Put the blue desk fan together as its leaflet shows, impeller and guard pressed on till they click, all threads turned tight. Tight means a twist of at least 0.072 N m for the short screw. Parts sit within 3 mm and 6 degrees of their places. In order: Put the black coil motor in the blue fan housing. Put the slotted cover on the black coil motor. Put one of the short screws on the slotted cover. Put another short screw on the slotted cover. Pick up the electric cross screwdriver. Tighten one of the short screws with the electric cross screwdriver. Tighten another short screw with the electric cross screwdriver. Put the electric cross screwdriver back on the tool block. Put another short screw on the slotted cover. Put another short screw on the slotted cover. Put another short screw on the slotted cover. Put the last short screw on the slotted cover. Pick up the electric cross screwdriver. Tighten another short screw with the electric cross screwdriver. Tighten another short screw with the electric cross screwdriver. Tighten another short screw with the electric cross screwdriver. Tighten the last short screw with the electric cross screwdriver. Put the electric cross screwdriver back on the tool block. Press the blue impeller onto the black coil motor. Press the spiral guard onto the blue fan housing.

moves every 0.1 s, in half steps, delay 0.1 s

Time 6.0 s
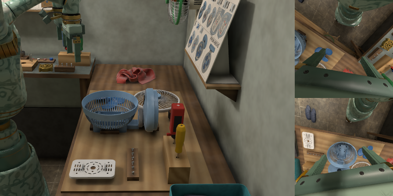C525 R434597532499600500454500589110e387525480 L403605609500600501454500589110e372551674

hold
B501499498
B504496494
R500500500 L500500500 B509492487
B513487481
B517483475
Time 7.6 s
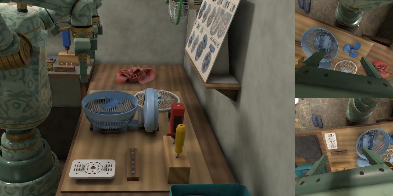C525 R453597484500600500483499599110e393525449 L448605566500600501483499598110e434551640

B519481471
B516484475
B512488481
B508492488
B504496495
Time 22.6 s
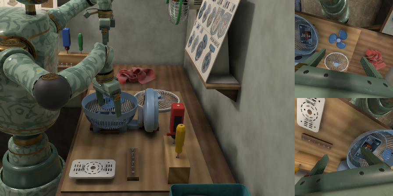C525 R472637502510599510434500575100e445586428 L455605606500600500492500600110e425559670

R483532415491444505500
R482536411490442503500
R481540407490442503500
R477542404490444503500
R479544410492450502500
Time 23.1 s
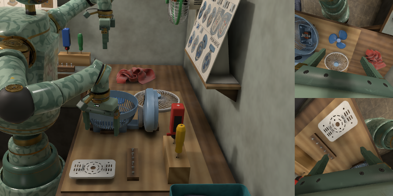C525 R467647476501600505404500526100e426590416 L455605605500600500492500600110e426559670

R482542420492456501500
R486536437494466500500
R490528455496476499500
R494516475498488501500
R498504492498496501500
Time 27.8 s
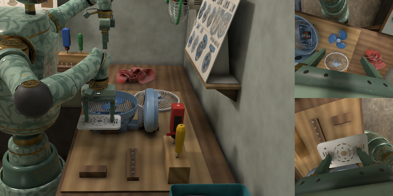C525 R464640486500600499400500494078e435588421 L455605605500600501492499600110e426558670

R506492609
R506498609
R507500611
R509500611
R507506607
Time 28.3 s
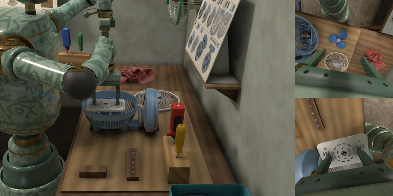C525 R466637518499600499400499494078e459586443 L455605605500600501492499600110e426558670

R505520593
R505536574
R503546543
R501546515
R500530500
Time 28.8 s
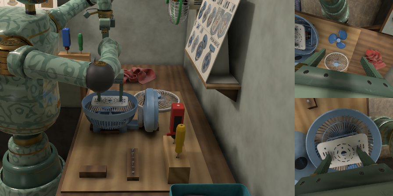C525 R467645537499600500400499494078e469589465 L455605606500600501493500600110e426558670

hold
hold
hold
hold
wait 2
R500516500501498502500
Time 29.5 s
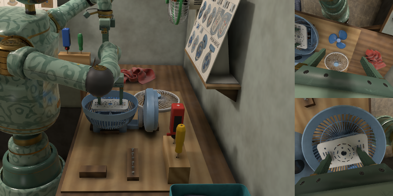C525 R467648537499600500400499494078e469593464 L455605605500600500492500600110e425558670

R500534500499498503500
R497542499
R497542499e494540500
R497536499
R500530500
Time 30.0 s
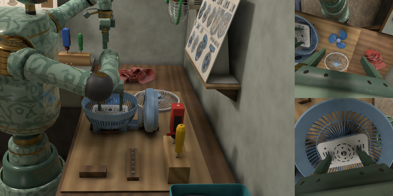C525 R467656537498600500400498493078e468599465 L455605606500600500492500600110e426559670

R500524500
R498518501
hold
hold
hold
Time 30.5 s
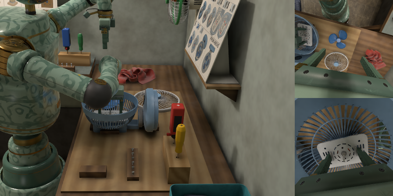C525 R467661537498600500400498493078e467604465 L455605605500600500492500600110e426559670

R499502498500500500514
hold
hold
hold
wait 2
R498478501
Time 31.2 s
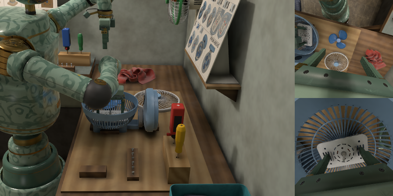C525 R467662537499600500400499493092e467604464 L455605605500600500492500600110e426559670

R500452500
R502426499
R503414491
R519426462
R537448433
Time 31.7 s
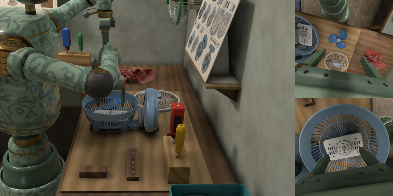C525 R468648536499600500400499493092e468593464 L455605606500600500492500600110e426559670

R549472413e467494424
R552490407
R552500407
R552500407499500498500
R552502407
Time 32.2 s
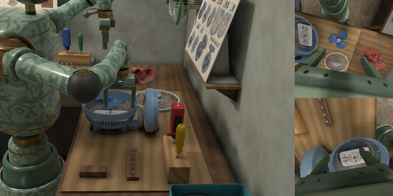C525 R481641514498600500400498493092e460590445 L455605605500600500493500600110e425559670

R552508407
R548528415
R542550428
R524570457
R507580483
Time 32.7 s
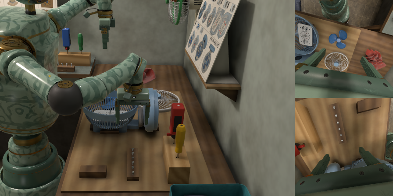C525 R493645493499600501400499493092e451595434 L455605605500600500492500600110e425559670

R499572498
R498554501
R499528503499500498500
hold
hold
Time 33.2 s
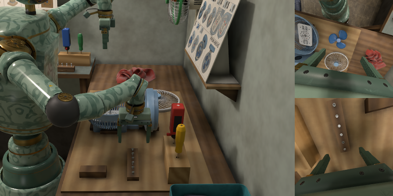C525 R495662489499600500400499493092e449603434 L455605605500600500492500600110e426559670

hold
hold
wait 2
R497518499500500500460
R496536495500500500460
R494542496500500500460
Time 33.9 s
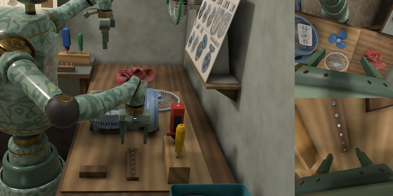C525 R495665489500600500400500493056e449603434 L455605606500600500493500600110e426559670

R495538497499500498468
R497524499
R499506498500500500500
R499498498
hold
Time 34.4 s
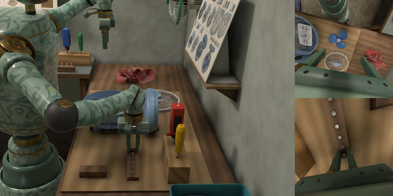C525 R494671489500600500400500493020e448607434 L455605605500600500492500600110e426559670

R498500501500500500487
hold
hold
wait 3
R498480501
R499456503
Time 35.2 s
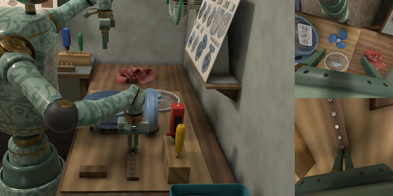C525 R494671489500600500400500493008e447607434 L455605605500600500492500600110e426559670

R496430508
R492414513
R488404521
R482404529
R471414547
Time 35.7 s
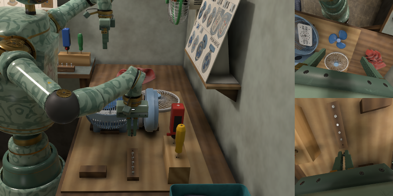C525 R493653491500600500400500493008e449598433 L455605605500600500492500600110e426559670

R462432563
R452458579
R446480587501502502500
R445494591
R445504591
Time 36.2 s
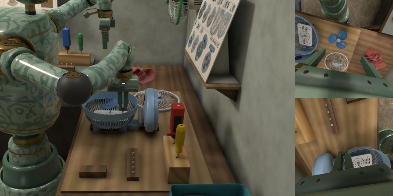C525 R482638508500600500400500494008e457588441 L455605605500600501492499600110e426559670

R446520587
R452536579e533526563
R464558558e520548550
R478572535
R490566514
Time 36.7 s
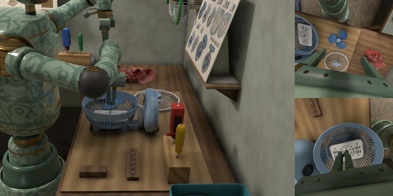C525 R470644528499600499400499494008e466592458 L455605606500600501493499600110e426559670

R495552504
R500528500
hold
hold
hold
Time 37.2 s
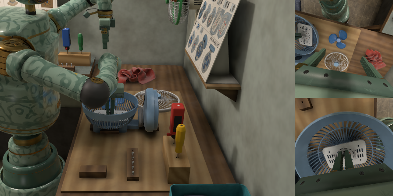C525 R468657531499600500400499494008e466601459 L455605605500600500492500600110e426559670

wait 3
R498506501
R497514499
R497516499
R500512500
R500510500
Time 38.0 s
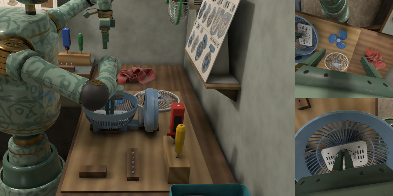C525 R468660531499600500400499494008e465602459 L455605605500600500492500600110e426559670

R500510500
hold
hold
hold
R498500501
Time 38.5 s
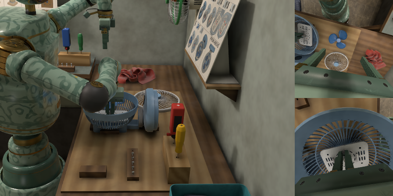C525 R468661531499600500400499494008e465604459 L455605605500600500492500600110e426559670

R498500501500498500512
hold
R499498498500500500500
R499498498
hold
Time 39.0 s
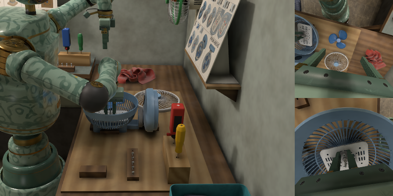C525 R468661531499600500400499493020e465604459 L455605606500600500492500600110e426559670

hold
R498472501
R500442500
R505420490
R513414475
R527432447e482460451
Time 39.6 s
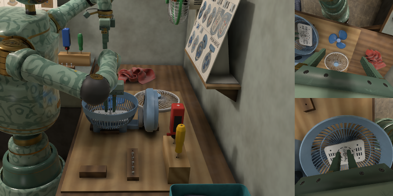C525 R468651530499600500400499493020e466596458 L455605606500600500492500600110e426559670

R542460423
R550484408
R551494406
R550500406
R550500406
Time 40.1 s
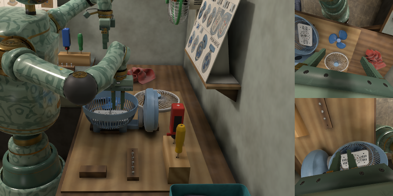C525 R478641513499600500400499493020e458590442 L455605605500600500493500600110e426559670

R550506406499502498500
R549516411
R541542424
R530568442
R517584467
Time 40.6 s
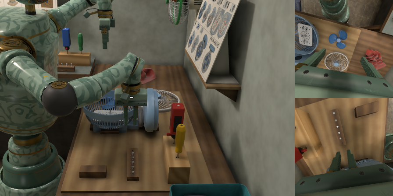C525 R492643489500600501400500494020e448594431 L455605605500600500492500600110e425559670

R505586490
R499572503
R499552503
R499528503
R499510503
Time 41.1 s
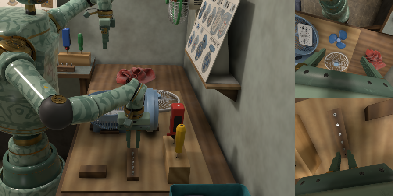C525 R495665483500600500400500494020e445603431 L455605605500600500492500600110e426559670

hold
hold
hold
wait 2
R497510499
R497522499
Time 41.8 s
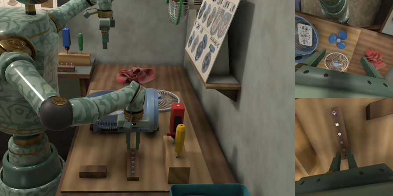C525 R495666484500600500400500494020e445604431 L455605605500600500492500600110e426559670

R500526500
R500522500
R498512501
hold
hold
